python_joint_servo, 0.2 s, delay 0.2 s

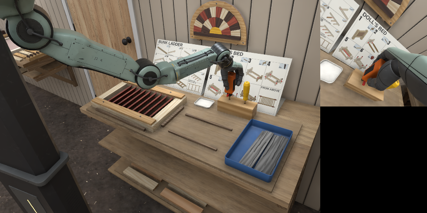R joints 42 46 49 17 -59 -30, 706 -470 996, 4 -5 -100, 96 -28 5, 37, tips 18 29 148, 27 85 150, 5 86 150, -16 77 146. Torso joints 766. Camera -413 -659 1642, 73 40 -56, 41 -91 -12
arm.servo_j([0.732, 0.806, 0.854, 0.301, -1.024, -0.528])
arm.gripper.move(0.037)
arm.move_thumb(0.018, 0.029, 0.148)
arm.move_index(0.027, 0.085, 0.150)
arm.move_middle(0.005, 0.086, 0.150)
arm.move_ring(-0.016, 0.077, 0.146)
torso.move(0.766)

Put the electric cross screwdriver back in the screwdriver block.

arm.servo_j([0.732, 0.804, 0.861, 0.300, -1.027, -0.527])
arm.gripper.move(0.043)
arm.move_thumb(0.018, 0.025, 0.148)
arm.move_index(0.026, 0.089, 0.151)
arm.move_middle(0.005, 0.091, 0.150)
arm.move_ring(-0.016, 0.082, 0.146)
